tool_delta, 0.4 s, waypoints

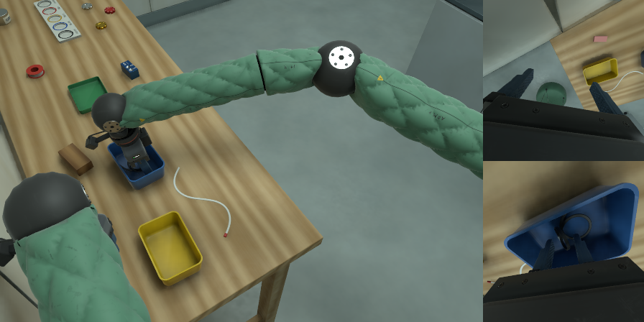R -237 841 656, 17 98 8, -42 0 91, 38. L -200 589 229, 0 100 0, 10 0 100, 110. Camera 1681, 2 78 62, 100 -2 0

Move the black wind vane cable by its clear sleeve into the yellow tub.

R500500500500500500462 L500500500500500500500
